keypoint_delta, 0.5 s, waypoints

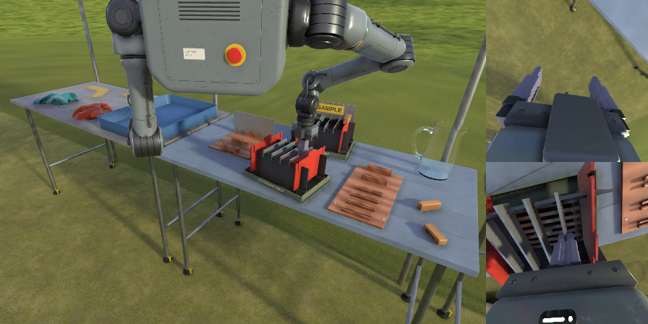R 243 553 1099, 0 100 0, 73 0 -68, 4. L -413 550 1188, 0 100 0, 98 0 -17, 94. Base. Camera 1592, 0 48 88, 100 0 0

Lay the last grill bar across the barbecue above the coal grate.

R500504501492500507509500491 L500500500 B500500500
